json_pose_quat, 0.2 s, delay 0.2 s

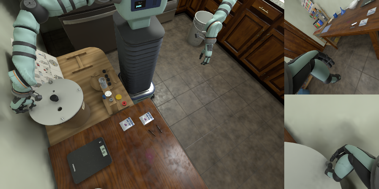R 393 -740 233, 0 0 -100, 25 -97 0, 2, tips 15 28 89, 16 49 92, 5 38 54. L 411 287 223, 0 0 -100, -97 26 0, 32, tips 13 -17 104, 17 -61 105, 3 -62 105. Base. Camera 780 -352 868, -38 23 -90, 38 92 7
{"right": {"position": [0.393, -0.740, 0.233], "rotation": [0.001, 0.992, 0.127, 0.001], "gripper": 0.002, "thumb": [0.015, 0.028, 0.089], "index": [0.016, 0.049, 0.092], "middle": [0.005, 0.038, 0.054]}, "left": {"position": [0.411, 0.287, 0.223], "rotation": [0.002, 0.608, -0.794, -0.001], "gripper": 0.032, "thumb": [0.013, -0.017, 0.104], "index": [0.017, -0.061, 0.105], "middle": [0.003, -0.062, 0.105]}, "base": [0.000, 0.000, 0.000]}

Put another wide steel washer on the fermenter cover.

{"right": {"position": [0.340, -0.727, 0.264], "rotation": [0.002, 0.990, 0.143, 0.000], "gripper": 0.019, "thumb": [0.014, 0.017, 0.091], "index": [0.014, 0.061, 0.092], "middle": [0.005, 0.036, 0.060]}, "left": {"position": [0.411, 0.288, 0.223], "rotation": [0.002, 0.608, -0.794, 0.000], "gripper": 0.033, "thumb": [0.013, -0.016, 0.104]}}
